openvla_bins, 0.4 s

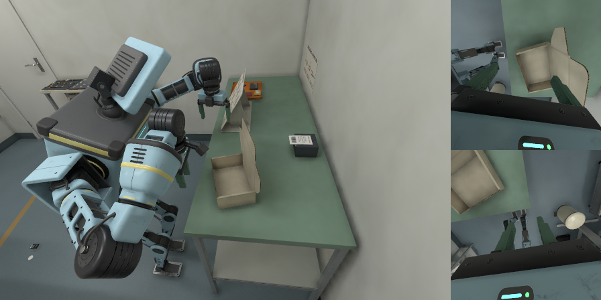R -129 88 666, 8 76 65, -8 65 -76, 45. L -44 -145 936, 9 76 65, 94 16 -31, 110. Base. Camera 802, -8 -76 -64

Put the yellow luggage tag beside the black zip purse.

128 128 128 128 128 128 104 128 128 128 128 128 128 255 137 161 129
